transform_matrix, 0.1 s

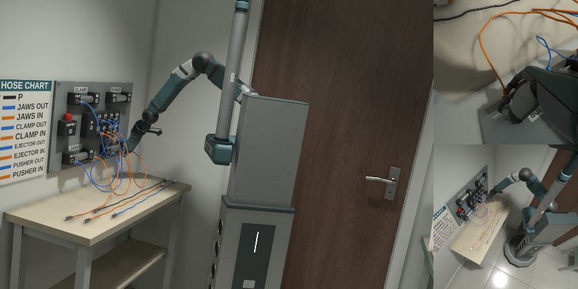R 452 514 140, 82 23 -53, -57 45 -68, 0, tips 17 37 105, 18 60 108, 7 41 72. Base. Camera -1652 522 602, 96 -20 -18, -18 -97 15
matrix: -0.086 -0.572 0.816 0.452 -0.862 0.454 0.227 0.514 -0.500 -0.683 -0.532 0.140; gripper: 0.000; thumb: 0.017 0.037 0.105; index: 0.018 0.060 0.108; middle: 0.007 0.041 0.072
base: 0.000 0.000 0.000

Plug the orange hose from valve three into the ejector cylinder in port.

matrix: -0.086 -0.570 0.817 0.455 -0.859 0.457 0.228 0.519 -0.504 -0.683 -0.529 0.143; thumb: 0.020 0.056 0.094; index: 0.022 0.041 0.095; middle: 0.007 0.041 0.069
